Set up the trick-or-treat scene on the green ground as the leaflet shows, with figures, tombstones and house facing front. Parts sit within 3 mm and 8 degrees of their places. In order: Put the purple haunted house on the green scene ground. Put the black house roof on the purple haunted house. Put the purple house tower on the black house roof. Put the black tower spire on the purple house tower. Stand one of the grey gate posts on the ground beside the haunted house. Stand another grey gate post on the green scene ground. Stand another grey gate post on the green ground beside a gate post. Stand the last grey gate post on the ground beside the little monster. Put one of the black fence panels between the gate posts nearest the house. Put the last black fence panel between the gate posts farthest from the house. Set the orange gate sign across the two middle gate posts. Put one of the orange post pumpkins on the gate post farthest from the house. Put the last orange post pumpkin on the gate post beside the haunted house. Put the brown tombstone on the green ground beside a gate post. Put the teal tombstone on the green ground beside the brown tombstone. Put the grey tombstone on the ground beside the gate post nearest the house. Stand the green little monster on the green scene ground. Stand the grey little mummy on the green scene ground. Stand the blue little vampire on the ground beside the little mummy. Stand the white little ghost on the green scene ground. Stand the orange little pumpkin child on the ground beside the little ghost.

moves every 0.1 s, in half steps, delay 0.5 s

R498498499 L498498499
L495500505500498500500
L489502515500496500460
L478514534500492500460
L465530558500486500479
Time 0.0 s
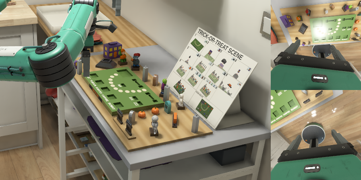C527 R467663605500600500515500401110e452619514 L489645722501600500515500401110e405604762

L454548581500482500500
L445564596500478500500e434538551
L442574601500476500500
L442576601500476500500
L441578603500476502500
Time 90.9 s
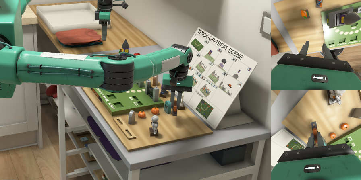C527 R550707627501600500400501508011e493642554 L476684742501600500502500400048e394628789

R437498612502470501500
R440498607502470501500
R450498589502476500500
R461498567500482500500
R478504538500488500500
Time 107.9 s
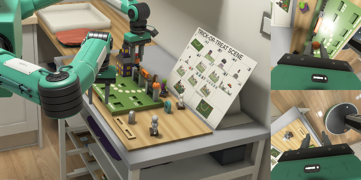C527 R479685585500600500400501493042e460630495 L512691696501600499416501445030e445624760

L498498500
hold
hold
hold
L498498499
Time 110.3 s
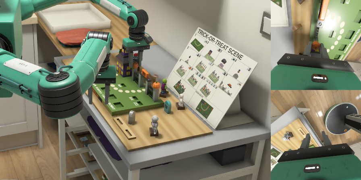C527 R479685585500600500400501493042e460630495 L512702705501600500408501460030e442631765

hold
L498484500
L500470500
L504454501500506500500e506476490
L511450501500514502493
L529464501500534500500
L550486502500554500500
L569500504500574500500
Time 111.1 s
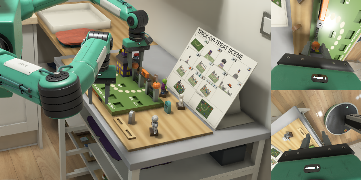C527 R479685585500600500400501493042e460630495 L512702705501600500408501460040e442631765

L580508505502582500500e548516451
L571526505502576500500e544518452
L556542503500562498500
L534554504500540498500
L515558502500520498500
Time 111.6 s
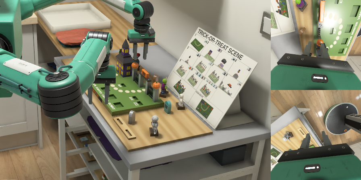C527 R479685585501600500400501493042e460630495 L518693705500600500402500483033e445627762

L502546501
L498530500
L498512500
hold
hold
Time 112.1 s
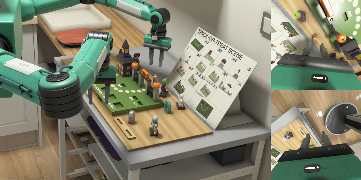C527 R480685585501600500400501493042e460630495 L535701706500600500409500541033e454634752

L498502500500502500500
L498508500
L498524500
L498538500500500498500e505518495
L498538500e503514495
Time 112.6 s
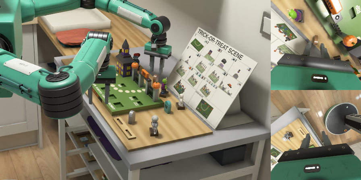C527 R479685585501600500400501493042e460630495 L536709706501600500410500544033e455638751

L498526500
L498514500
L498504500
hold
L496498501500500500468
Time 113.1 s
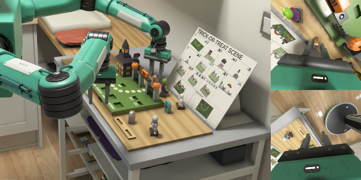C527 R479685585500600500400501493042e460630495 L536715706501600500410501544033e455640751

hold
hold
hold
hold
hold
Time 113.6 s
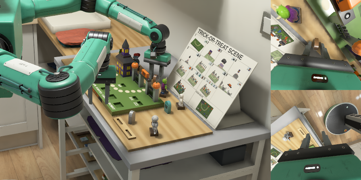C527 R479685585501600500400501493042e460630495 L536718706501600500410501544031e456642751

L498484500
L498464500
L498436500
L497416497500498500500
L494402483502492500500e499450494
L487400462500484500500e503446487
L477412432500470500500
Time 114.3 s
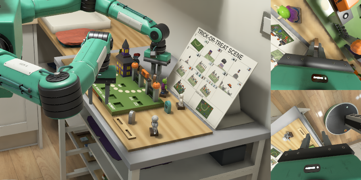C527 R479685585500600500400500493042e460630495 L536716706501600500410501544013e456641751

L469430407500458500500
L463458390500450502500
L459480382500446500500e529480450
L458496380500446500500e529480443
L458502380498446500500e532488439
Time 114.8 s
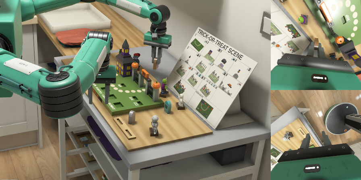C527 R479685585501600500400501493042e460630495 L534693701502600500407502536013e455630751

L462518388498448500500e530496439
L466536403498454499500
L475558430500466498500
L483572457500478500500
L491576482
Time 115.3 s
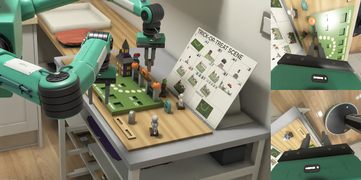C527 R479685585500600500400500493042e460630495 L524686671501600501400502491013e460623740

L495570497e508534492
L497550503e505528497
L499528502e503518497
L499512502
hold
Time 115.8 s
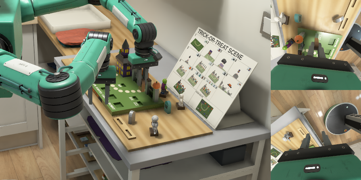C527 R479685585500600501400501493042e460630495 L518700651501600501408501460013e467626727

hold
hold
hold
hold
L499496502
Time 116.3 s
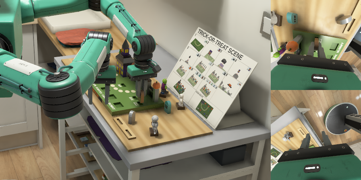C527 R479685585500600500400501493042e460630495 L518710651501600501408501460013e468632726

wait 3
L497500503
L497504503
L496508501498498500500
L496508501
L496508501
L497508503
L498508500
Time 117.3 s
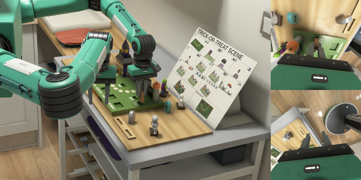C527 R479685585500600501400501493042e460630495 L518710651501600501408502460013e468632726

L498506500
L498508500
L499508502
L499506502
L497502503
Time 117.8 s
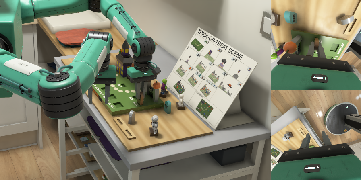C527 R479685585500600501400501493042e460630495 L518712651501600500409501459013e468634727

L496500501500500500510
L498500500
hold
hold
hold
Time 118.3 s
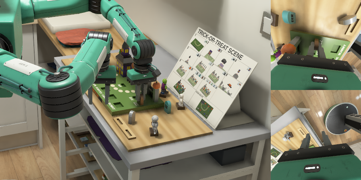C527 R479685585500600500400501493042e460630495 L518715651501600500409501459013e468635726

hold
L497482503
L499464502
L499438502e496466501
L500420500500500500509e494460501
L516418496e498462490
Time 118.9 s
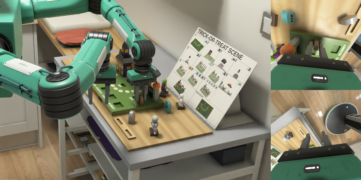C527 R479685585500600501400501493042e460630495 L518715651501600500409501459023e468635726

L535434493
L565460486
L588486480
L596514479
L586532481500500498500e523540418
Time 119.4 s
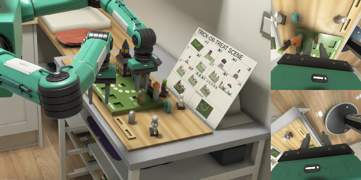C527 R479685585501600500400501493042e460630495 L518701651501600500409501459032e467629727

L559552488e515540437
L533558494
R497498503 L514548499
L502532501
L499516502
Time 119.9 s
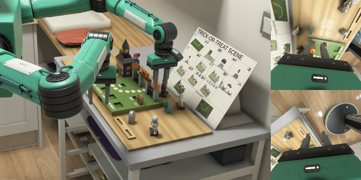C527 R480685585500600500400501493042e460630495 L538696646500600500409500459032e471629714

hold
hold
hold
L499500502
L499508502500498500500
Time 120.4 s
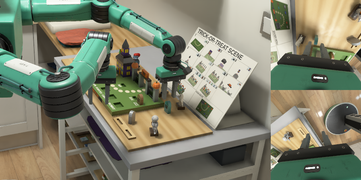C527 R479685585501600500400501493042e460630495 L545708645501600500409501459032e474638704

L499524502
L496538501
L496538501
L498528500
L499514502
hold
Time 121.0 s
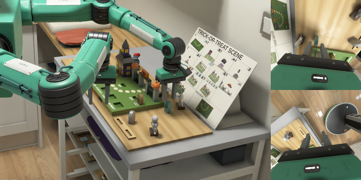C527 R479685585501600500400501493042e460630495 L545710645501600500409501458032e474639704

hold
L498498500498500499468
hold
L496498501500500500500
hold
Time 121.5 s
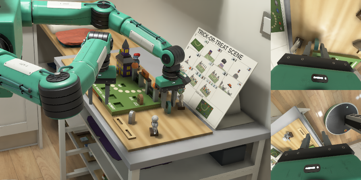C527 R479685585500600501400501493042e460630495 L545718645501600500409501458032e474644703

hold
hold
L499482502e501490496
L499462502e501480496
L499434502e498466500
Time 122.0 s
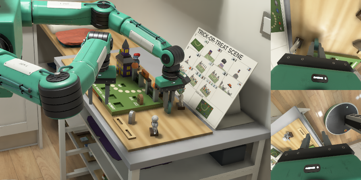C527 R479685585500600500400501493042e460630495 L545718645501600500409501458013e474644703

L496412501e500456498
L495398503e498452500
L489398507e494450508
L471412515e490452527
L448430525e484454551
L422458542
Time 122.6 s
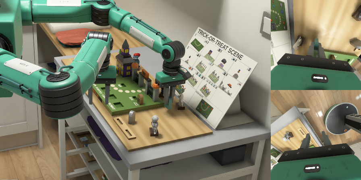C527 R479685585500600500400500493042e460630495 L546711645501600500409501458013e474639704

L400486553
L393514557500502502500
L399534551e465500585
L423558538
L448576525
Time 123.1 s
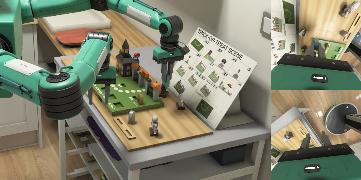C527 R480685585500600501400500493042e460630495 L540687647502600500409501458013e471625712

L472582513
L489574507
L496554501e507524494
L498534500e505514495
L498512500
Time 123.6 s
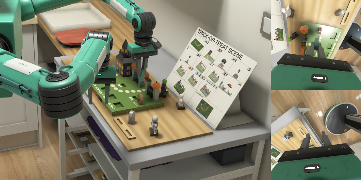C527 R479685585501600501400501493042e460630495 L516692660502600500409502459013e462623735

hold
hold
L499500502
L499504502
L498508500
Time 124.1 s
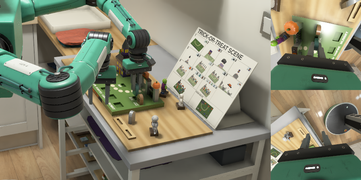C527 R480685585500600500400501493042e460630495 L513709661501600500409501459013e463630737

L498510500
L498508500
L499508502
L499508502
L498508500
L498508500
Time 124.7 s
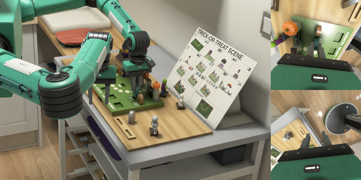C527 R479685585500600500400501493042e460630495 L513710662501600500409501459013e463632737

L498508500
L498506500
L498504500
L496500501500502500510
hold
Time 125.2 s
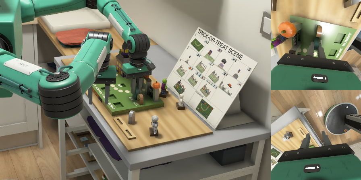C527 R479685585500600500400501493042e460630495 L513713662501600500409501459013e464633737

L499500502
hold
hold
hold
L498484500
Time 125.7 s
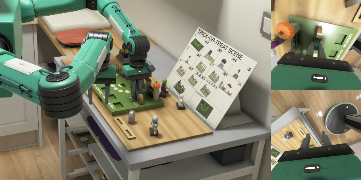C527 R479685585501600500400501493042e460630495 L513715661501600500409501459023e464634737

L498470500500498500527
L497456495500496500500
L495452487500492500500e501472489
L495464462500482498500
L493482438500470500500
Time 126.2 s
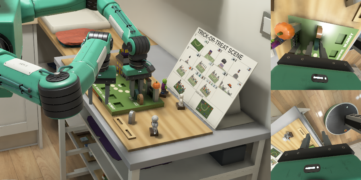C527 R479685585500600500400501493042e460630495 L513715662501600500408501460023e464634737

L490494410500458500500
L490498393500448500500e532498414
L489498387500446498500e530500406
L488498392500448498500e525500407
L489504412498456500500e518504421
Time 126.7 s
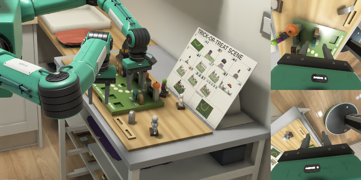C527 R479685585501600500400501493042e460630495 L513705656501600500413501451050e464629735

L493508436498468500500
L494514467498482499500
L497516486500492498500
L498510499
hold
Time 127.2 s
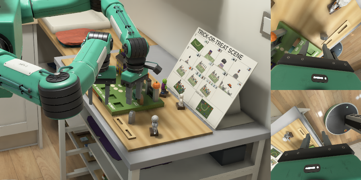C527 R479685585500600500400500493042e460630495 L510705628501600500444501417050e471628713

hold
L497498503
L497502503498502500500
L499514502
L499524502
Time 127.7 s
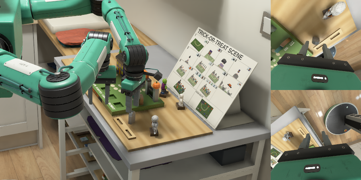C527 R480685585500600500400501493042e460630495 L510709621501600500454501411050e473630704

L496534501
L496536501
L499530502
L499520502
hold
L498502500
